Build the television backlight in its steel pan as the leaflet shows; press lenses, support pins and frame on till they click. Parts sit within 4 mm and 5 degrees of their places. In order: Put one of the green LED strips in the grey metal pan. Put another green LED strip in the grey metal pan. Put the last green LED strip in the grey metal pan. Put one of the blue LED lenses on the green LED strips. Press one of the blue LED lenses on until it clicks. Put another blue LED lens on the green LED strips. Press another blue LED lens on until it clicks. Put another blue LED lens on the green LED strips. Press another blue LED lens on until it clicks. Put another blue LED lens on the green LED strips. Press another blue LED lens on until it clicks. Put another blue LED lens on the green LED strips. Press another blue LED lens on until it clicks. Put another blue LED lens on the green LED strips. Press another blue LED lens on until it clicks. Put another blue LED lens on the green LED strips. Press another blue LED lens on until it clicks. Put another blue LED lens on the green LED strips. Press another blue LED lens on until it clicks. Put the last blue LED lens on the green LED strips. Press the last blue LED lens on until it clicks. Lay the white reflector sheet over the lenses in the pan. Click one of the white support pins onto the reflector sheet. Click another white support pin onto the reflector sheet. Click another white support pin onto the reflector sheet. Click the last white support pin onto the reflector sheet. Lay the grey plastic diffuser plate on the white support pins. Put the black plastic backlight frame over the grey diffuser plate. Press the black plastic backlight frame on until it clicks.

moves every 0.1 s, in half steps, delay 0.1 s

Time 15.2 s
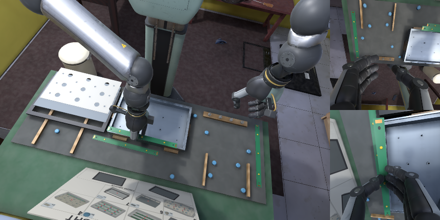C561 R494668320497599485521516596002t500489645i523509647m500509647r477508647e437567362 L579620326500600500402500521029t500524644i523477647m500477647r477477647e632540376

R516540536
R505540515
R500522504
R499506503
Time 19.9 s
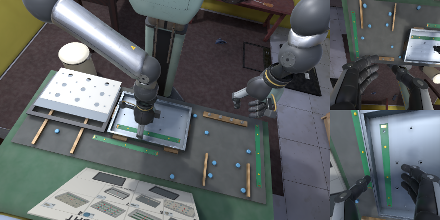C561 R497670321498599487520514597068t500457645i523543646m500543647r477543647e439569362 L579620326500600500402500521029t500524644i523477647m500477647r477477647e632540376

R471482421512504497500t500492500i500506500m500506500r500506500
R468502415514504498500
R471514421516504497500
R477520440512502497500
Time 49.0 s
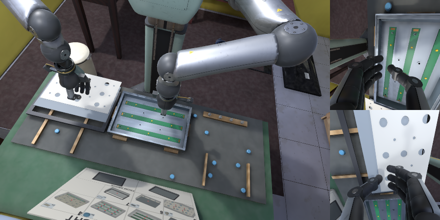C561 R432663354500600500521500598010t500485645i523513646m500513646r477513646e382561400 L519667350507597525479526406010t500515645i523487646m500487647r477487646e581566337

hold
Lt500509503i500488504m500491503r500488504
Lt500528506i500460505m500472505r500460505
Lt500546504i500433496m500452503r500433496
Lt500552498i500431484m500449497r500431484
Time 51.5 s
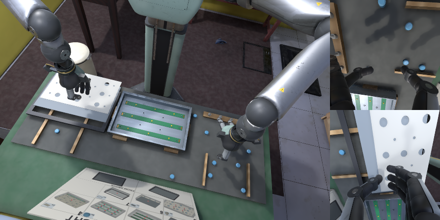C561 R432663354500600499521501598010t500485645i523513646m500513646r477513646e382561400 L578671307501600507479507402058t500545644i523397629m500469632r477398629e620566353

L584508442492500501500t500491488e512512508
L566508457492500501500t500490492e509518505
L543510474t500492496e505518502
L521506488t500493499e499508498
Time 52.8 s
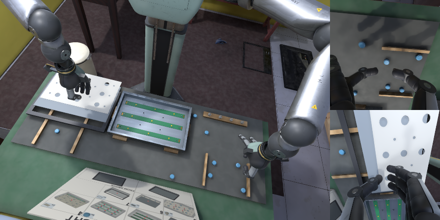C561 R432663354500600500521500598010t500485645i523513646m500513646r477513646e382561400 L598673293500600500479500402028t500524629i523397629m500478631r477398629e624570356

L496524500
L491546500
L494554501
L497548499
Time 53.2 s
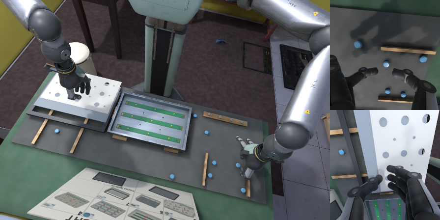C561 R432663354500600500521500598010t500485645i523513646m500513646r477513646e382561400 L597679293500600501479501402028t500524629i523397629m500478631r477398629e622573354

L499538503
L499528503
L499514503
hold
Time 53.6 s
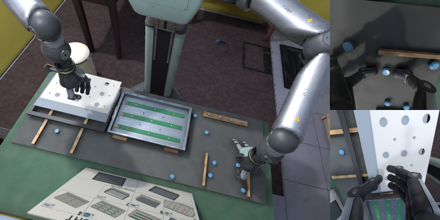C561 R432663354500600500521501598010t500485645i523513646m500513646r477513646e382561400 L597686293500600501479501402027t500524628i523397629m500478630r477398629e620577352

hold
L499498503m500501500
L499490503t500496500m500505500
Lt500496500
L499496503t500496500m500505500
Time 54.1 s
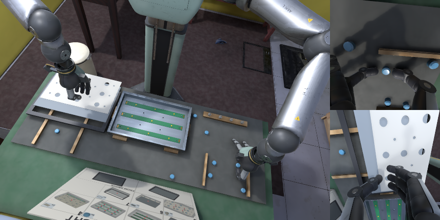C561 R432663354500600500521500598010t500485645i523513646m500513646r477513646e382561400 L597686293500600501479501402026t500523629i523397629m500480630r477398629e621577353

Lt500496500m500505500
Lm500505500
Lt500497500m500505500
Lt500496500m500505500
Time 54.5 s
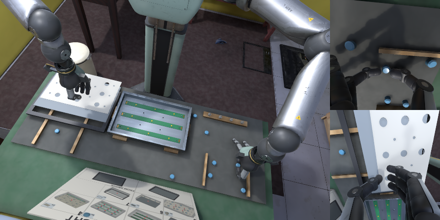C561 R432663354500600500521500598010t500485645i523513646m500513646r477513646e382561400 L596685293500600500479500402014t500519629i523397629m500486630r477398629e621576353

Lt500496500m500505500
Lt500500499m500502499
Lt500498498i500503502m500505497r500503503
Li500506505m500505496r500506505
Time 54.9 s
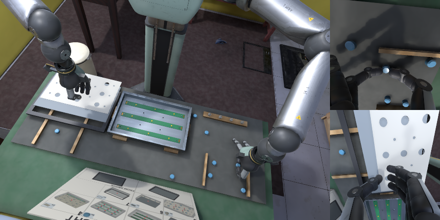C561 R432663354500600500521501598010t500485645i523513646m500513646r477513646e382561400 L596685293500600500479500402011t500517630i523397629m500488631r477398629e621576353

Lt500496498i500506505m500506497r500506505
Li500506505r500506505
L499498503i500506505r500506505
L499480503i500507505r500507505
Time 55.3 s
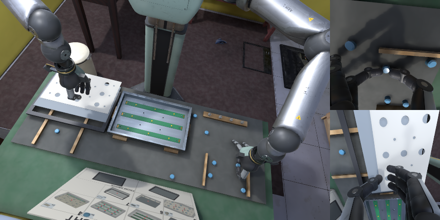C561 R432663354500600500521500598010t500485645i523513646m500513646r477513646e382561400 L596685293500600500479500402011t500518629i523404634m500488631r477404634e621576353

L498458501r500507504
L493434503
L482424508500498500500i500503502r500505503
L468442512498488501500i500503502r500506503e499470503
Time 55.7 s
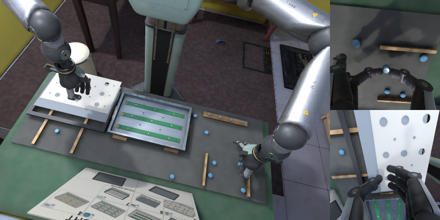C561 R432663354500600500521500598010t500485645i523513646m500513646r477513646e382561400 L595674293500600500479500402011t500518629i523411639m500488631r477412640e623571355

L455474518500476500500
L440492523500468500500
L427500524500466500500
L423502528500466500500
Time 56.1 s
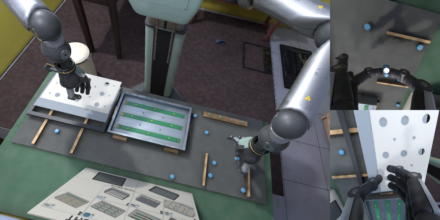C561 R432663354500600500521500598010t500485645i523513646m500513646r477513646e382561400 L584668297500600500498500400011t500518629i523413641m500488631r477418642e622569354

L421502529500466500500
L423502528500466500500
L423502528501466502500
L425502527501466502500e463498477
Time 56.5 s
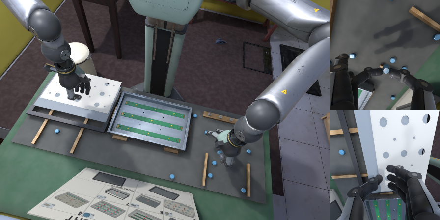C561 R432663354500600500521500598010t500485645i523513646m500513646r477513646e382561400 L568669303500600500524500403011t500518629i523413641m500489631r477418643e616571350

L425502527500466500500
L423500528500466500500
L423500528501466502500e456496476
L425502527501466502500e445488475
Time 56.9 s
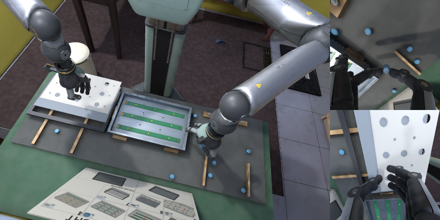C561 R432663354500600499521501598010t500485645i523513646m500513646r477513646e382561400 L553669308500600500545500411011t500518629i523413641m500489631r477418643e610571346

L425502527498466501500e445492476
L425502529498466501500
L427502528500466500500e444500479
L436504524500466500500e439488481
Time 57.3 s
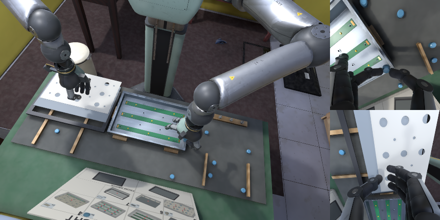C561 R432663354500600500521500598010t500485645i523513646m500513646r477513646e382561400 L534669315500600500569500428011t500518629i523413641m500489631r477418643e596570340

L449506519500470500500e452492486
L465518514501482502500
L478530510
L492522506
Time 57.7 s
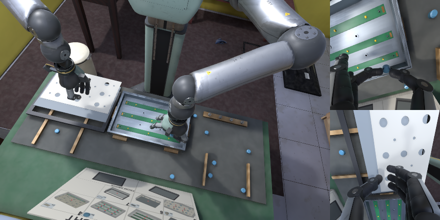C561 R432663355500600500521500598010t500485645i523513646m500513646r477513646e382561399 L524671318500600500581500441011t500518629i523413641m500489631r477418643e589570338

L499510503
hold
hold
hold
hold
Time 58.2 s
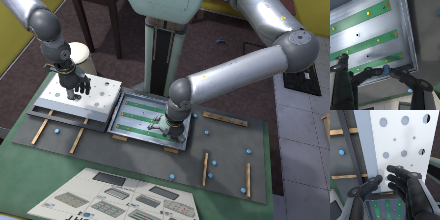C561 R432663355500600500521500598010t500485645i523513646m500513646r477513646e382561400 L523673319500600500581501441011t500518629i523413641m500489631r477418643e587571338

L503500501
L504500500
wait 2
L501502502
hold
L502512504
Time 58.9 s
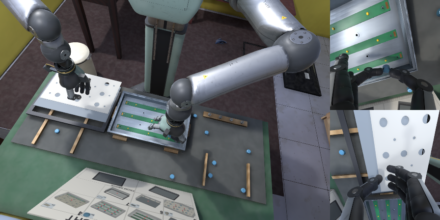C561 R432663354500600500521500598010t500485645i523513646m500513646r477513646e382561400 L523673318500600500581501441011t500518629i523413641m500489631r477418643e588571338

L502528505499500498500
L502536505
L500530504
L501522502498500501500
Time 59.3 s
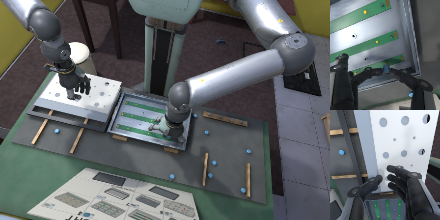C561 R432663354500600500521500598010t500485645i523513646m500513646r477513646e382561400 L524678319500600500581500441011t500518629i523413641m500489631r477418643e587574337

L502520504
L503514503
L503508501
hold
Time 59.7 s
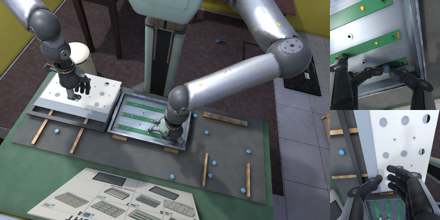C561 R432663355500600499521501598010t500485645i523513646m500513646r477513646e382561400 L524682319499600500581500441011t500518629i523412641m500489631r477416642e587577337

Li500501500m500506497
hold
Lt500498499m500503498r500501501
Lt500500499i500500501m500501500r500500501
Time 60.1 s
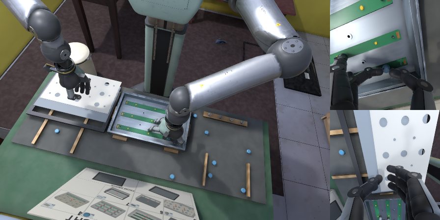C561 R432663355500600500521500598010t500485645i523513646m500513646r477513646e382561399 L524682319499600500581501441011t500518629i523412640m500489631r477416642e587577337

Lt500501500i500499500m500499500r500501500
Li500500501r500500499
Lt500502500m500498500r500501500
Lt500502500i500501500m500498500
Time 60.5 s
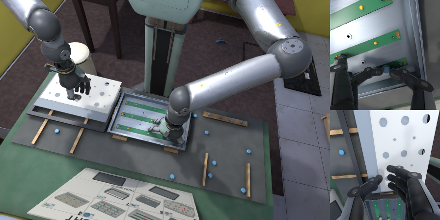C561 R432663354500600500521500598010t500485645i523513646m500513646r477513646e382561400 L524682319499600500581501441012t500518629i523411640m500488631r477415641e587577337

Lt500505500m500494500r500500501
Lt500507500i500490492m500491500r500495497
Lt500505500i500491493r500489493
Lt500502500i500487489r500483488
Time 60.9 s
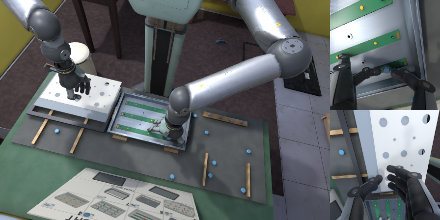C561 R432663355500600500521500598010t500485645i523513646m500513646r477513646e382561400 L524682319499600500581501441024t500523629i523410639m500481631r477413640e587577337

Li500489490r500487491
Li500489490
L497496503i500494495
L496486506
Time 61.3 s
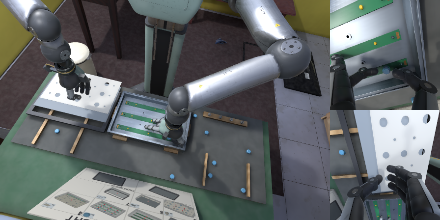C561 R432663354500600500521500598010t500485645i523513646m500513646r477513646e382561400 L524682319500600500581500441028t500524629i523402633m500478631r477398630e586577337

L489486509i500496496
L484496514
L484508514i500496496
L493514508i500496496
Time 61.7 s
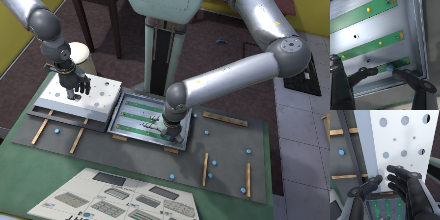C561 R432663355500600500521500598010t500485645i523513646m500513646r477513646e382561400 L521680321500600500581500441028t500524629i523401632m500478631r477398630e585576337

L499518503i500496496
L502522504r500500499
L500524504
Lt500500503r500499499
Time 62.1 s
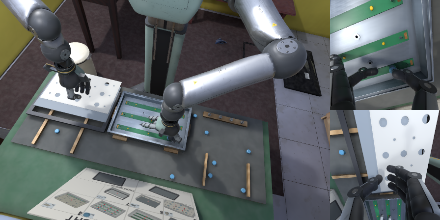C561 R432663355500600499521501598010t500485645i523513646m500513646r477513646e382560399 L520682321501600499581499441027t500523626i523401632m500478631r477399631e584577337

hold
Lt500500505i500496496r500497498
Lr500497497
L500512504t500501506r500498498e499498498
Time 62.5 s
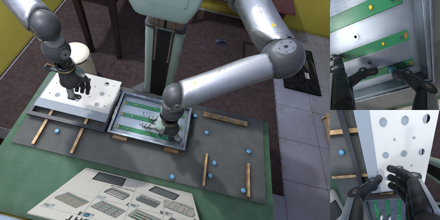C561 R432663355500600499521501598010t500485645i523513646m500513646r477513646e382561399 L521682321501600498581498441027t500523626i523401633m500478631r477399631e583578337

L498500505t500501507i500496496
L500484504
L505466502t500501505
L528454498t500500501i500496496
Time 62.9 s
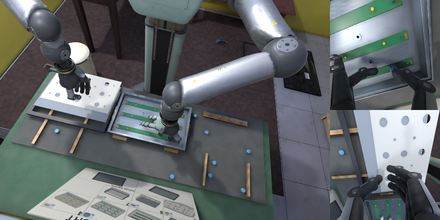C561 R432663354500600500521500598010t500485645i523513646m500513646r477513646e382561399 L520680321501600499581499441028t500524631i523402633m500478631r477397629e583576337

L559456495t500500497
L584470493
L598488489t500500497
L602502487i500496496e573490531
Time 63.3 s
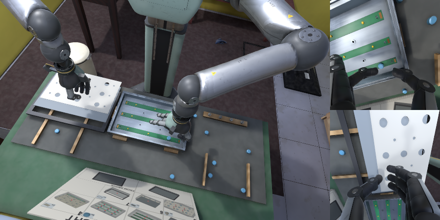C561 R432663355500600499521501598010t500485645i523513646m500513646r477513646e382561400 L534671320500600499581500441028t500524630i523402633m500478631r477397629e600570342

L601504485
L602502487502502499500
L602502487
L602502487i500496496
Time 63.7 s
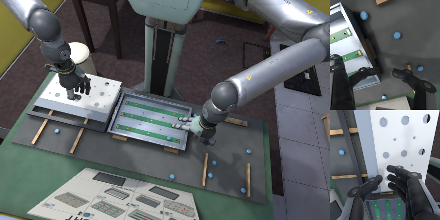C561 R432663354500600500521500598010t500485645i523513646m500513646r477513646e382561400 L556672316500600500580500440028t500524629i523402633m500478631r477397629e616569350

L602502489
L600502488e549498540
L600502488e544496539
L600502488i500496496e539500537
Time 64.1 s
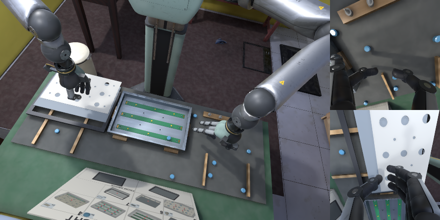C561 R432663354500600500521500598010t500485645i523513646m500513646r477513646e382560400 L578672312500600500580500440028t500524629i523402634m500478631r477397629e628570360

L602502487
L599502486
L596502490499502498500
L582504492
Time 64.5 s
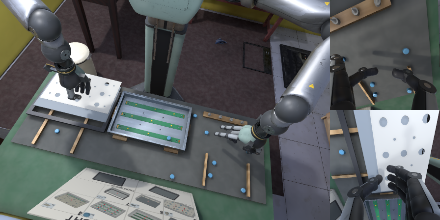C561 R432663354500600500521500598010t500485645i523513646m500513646r477513646e382561400 L601672309500600500580500440028t500524629i523403634m500478631r477397629e636571368

L557510494i500496497
L531512497
L511506500
Li500496496
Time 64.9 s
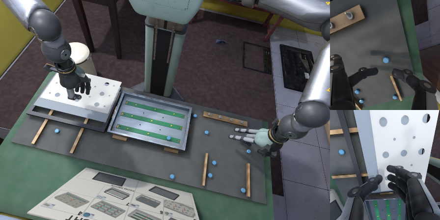C561 R432663354500600500521501598010t500485645i523513646m500513646r477513646e382561400 L611674307500600500580500439028t500524629i523401633m500478631r477397629e638572370

hold
L499500503i500496497
Li500497498
Li500496497
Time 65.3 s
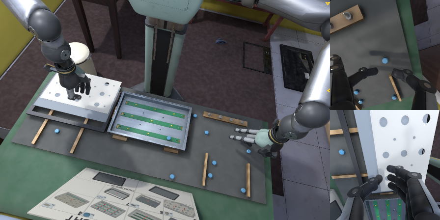C561 R432663354500600500521500598010t500485645i523513646m500513646r477513646e382561399 L612674307500600500580500440028t500524629i523400632m500478631r477397629e638572370

L497500503i500499499
hold
hold
hold
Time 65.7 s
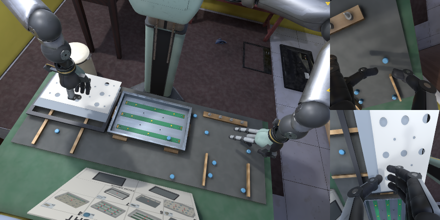C561 R432663354500600500521500598010t500485645i523513646m500513646r477513646e382561399 L611674307500600500580500440028t500524629i523398629m500478631r477397629e638572370

L499522503
L499544503
L499552503
L498548501
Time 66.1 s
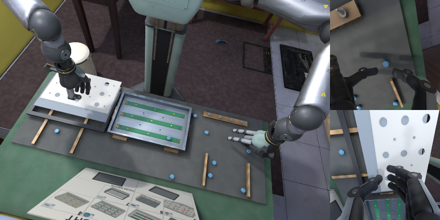C561 R432663354500600500521500598010t500485645i523513646m500513646r477513646e382561400 L611681307500600500580500440028t500524629i523398629m500478631r477397629e636575368

L499538503
L499526503
L499514503
hold
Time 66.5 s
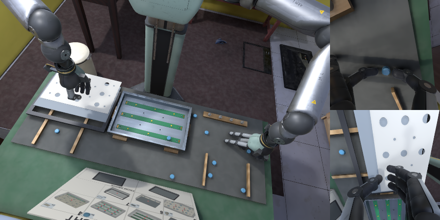C561 R432663354500600500521501598010t500485645i523513646m500513646r477513646e382561399 L611687307500600500580500440028t500524629i523398629m500478630r477397629e635577367

hold
Lm500499501
L499504503t500498500m500501501
L499498503t500495500m500504501
L500490500
L500490500m500505500
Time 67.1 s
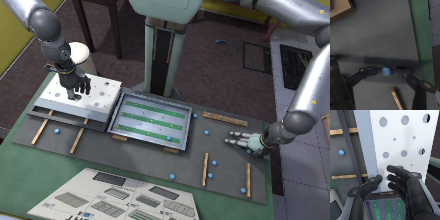C561 R432663354500600500521500598010t500485645i523513646m500513646r477513646e382561399 L611686307500600500580500440026t500523629i523397629m500479630r477397629e635577367

Lt500497500m500505500
Lt500497500m500505500
Lt500497500m500505500
Lt500497500m500505500
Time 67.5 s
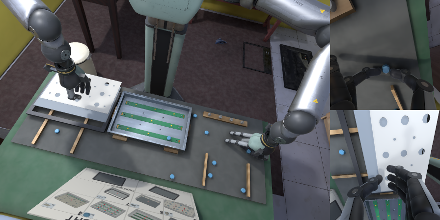C561 R432663354500600500521500598010t500485645i523513646m500513646r477513646e382561400 L611685307500600500580500440016t500519629i523397629m500485631r477397629e636577367

Lt500496500m500505500
Lt500501500m500501500
Lt500499498i500502502m500504497r500503502
Lt500498498i500506505m500505497r500506505
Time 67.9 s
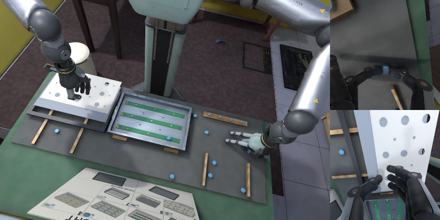C561 R432663354500600500521501598010t500485645i523513646m500513646r477513646e382561399 L611685307500600500580500440011t500517630i523397629m500488631r477397629e636577367

Lt500496498m500506497r500506505
Li500506505m500505498r500506505
Li500506505r500506505
L499498503i500506505r500507505
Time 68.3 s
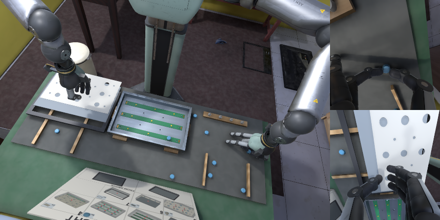C561 R432663354500600500521500598010t500485645i523513646m500513646r477513646e382561399 L611685307500600500580500440011t500518629i523403634m500489630r477403634e636577367

L499480503r500507504
L499456503
L489430505r500506504
L472420511r500506503
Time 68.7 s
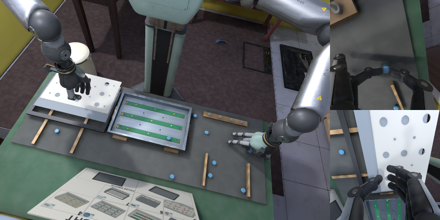C561 R432663354500600500521500598010t500485645i523513646m500513646r477513646e382561399 L611678307500600500580500440011t500517629i523409638m500488631r477412640e638574370

L438444519
L409476528
L398496531
L393500531e467490462
